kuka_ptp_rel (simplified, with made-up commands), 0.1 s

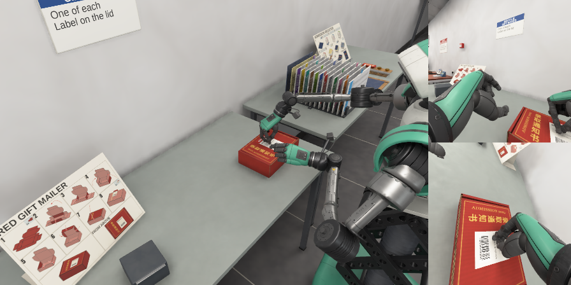R joints 69 28 -64 77 70 -62 -11, 595 -48 94, -3 -4 -100, 61 79 -5, 0, tips 11 44 120, 24 47 125, 4 51 126, -10 41 60, -21 41 55. L joints 32 44 -67 131 -50 -86 124, 483 108 189, 87 -22 -45, -48 -63 -61, 26, tips 15 -18 124, 15 -75 125, 6 -44 74, -10 -41 66, -21 -39 59. Torso joints 251. Base. Camera 97 1002 930, 50 -63 -59, -81 -59 -6

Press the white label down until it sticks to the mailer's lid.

R: PTP_REL {A1 0.75, A2 -1.33, A3 0.31, A4 -2.88, A5 0.66, A6 -0.14, A7 -1.72}
R: SET_index({index_x -1.2, index_y -0.6, index_z -0.5})
L: PTP_REL {A1 0.01, A2 0.00, A3 0.02, A4 -0.05, A5 0.04, A6 0.04, A7 0.02}
L: GRIP(25.6)
